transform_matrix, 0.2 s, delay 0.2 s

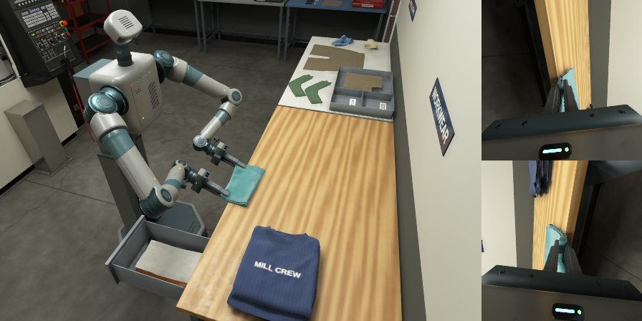R 530 -101 835, 91 0 -41, -41 0 -91, 14. L 536 124 834, 91 1 -41, 41 0 91, 10. Base. Camera 972 -1100 1941, -26 73 -63, 95 32 -2
right matrix: 0.000 -0.406 0.914 0.530 -1.000 0.003 0.001 -0.101 -0.003 -0.914 -0.406 0.835; gripper: 0.014
left matrix: -0.007 0.407 0.913 0.536 1.000 0.004 0.006 0.124 -0.001 0.913 -0.407 0.834; gripper: 0.010
base: 0.000 0.000 0.000

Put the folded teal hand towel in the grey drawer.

right matrix: 0.009 -0.424 0.906 0.533 -1.000 -0.010 0.006 -0.101 0.006 -0.906 -0.424 0.843; gripper: 0.008
left matrix: -0.007 0.424 0.906 0.539 1.000 0.004 0.006 0.124 -0.001 0.906 -0.424 0.841; gripper: 0.007
